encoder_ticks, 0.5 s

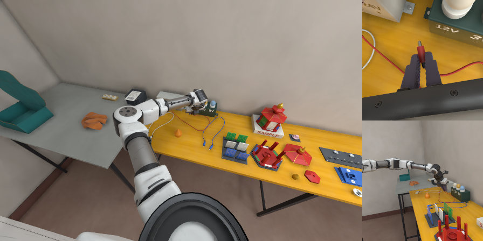R joints -49 90 102 91 -61 -70 104, 884 81 65, 43 21 -88, 44 -90 0, 10. Torso joints 642. Camera 248 16 654, 67 14 -72, 20 -98 0
1495,3069,3204,3084,1351,1257,3226,10,642

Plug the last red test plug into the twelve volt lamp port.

1449,3049,3202,3089,1283,1408,3584,0,642
